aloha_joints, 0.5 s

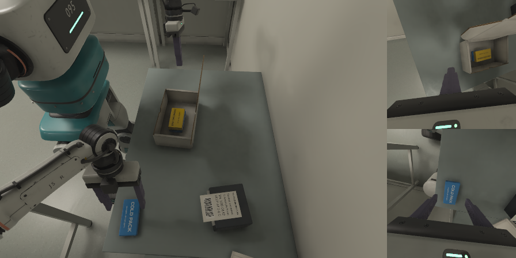R joints 64 84 -90 140 57 -91 -34, 268 -392 79, 3 -32 -95, 100 7 0, 89. L joints 75 64 -82 122 -92 71 -129, 395 185 138, 7 -32 -95, -10 -95 31, 0. Torso joints 405. Base. Camera 474 -518 703, -1 54 -84, 100 3 0
[1.306, 1.109, -1.431, 2.126, -1.606, 1.240, -2.246, 0.00, 1.111, 1.466, -1.574, 2.443, 0.991, -1.585, -0.594, 0.70, 0.405, 0.000, 0.000, 0.000]

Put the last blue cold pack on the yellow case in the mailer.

[1.307, 1.108, -1.431, 2.125, -1.607, 1.241, -2.245, 0.00, 1.069, 1.449, -1.603, 2.412, 0.930, -1.550, -0.581, 0.70, 0.405, 0.000, 0.000, 0.000]
